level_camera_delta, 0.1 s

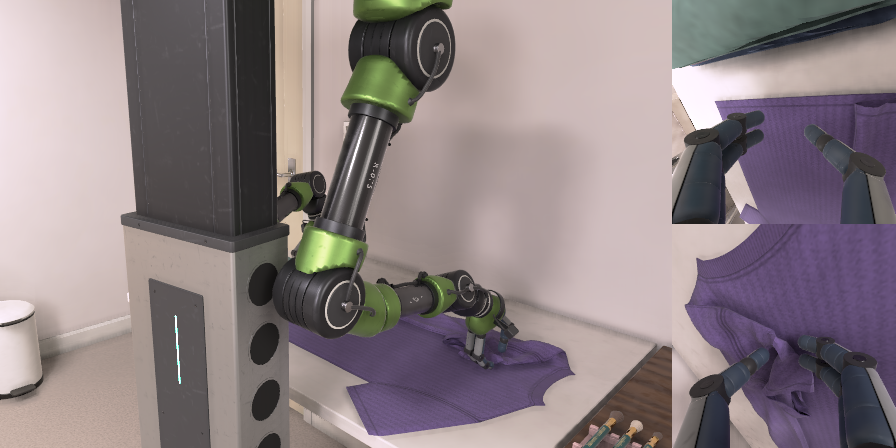R 337 553 1087, 30 91 30, -78 41 -47, 31, tips 0 -25 146, 12 24 147, -12 23 147. L -65 504 1447, -23 94 -24, 82 32 47, 44, tips 0 31 146, 12 -29 147, -12 -30 147. Base. Camera 590, 0 25 97, 100 -1 0

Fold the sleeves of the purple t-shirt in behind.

R495486490497502505501t500500500i500500500m500500500 L500500500t500500500i500500500m500501500 B500500500
